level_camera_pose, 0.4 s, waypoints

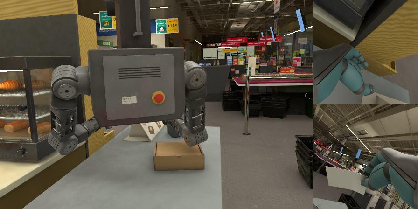R 175 323 1721, 56 53 63, 36 -85 39, 0, tips 15 41 124, 20 53 125, 4 51 125, -12 47 122. L -276 356 1550, 17 38 91, 88 -47 3, 52, tips 15 -13 125, 21 -80 126, 3 -81 125, -13 -81 121. Base. Camera 1344, -1 17 99, 100 4 0
R544581680556553563536415539000t500500500i500500500m500500500r500500500 L431589638517538591588453503052t500500500i500500500m500500500r500500500 B500500500

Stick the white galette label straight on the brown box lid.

R542580679573554543546416527000t500508497i500494497m500496498 Lt500501500
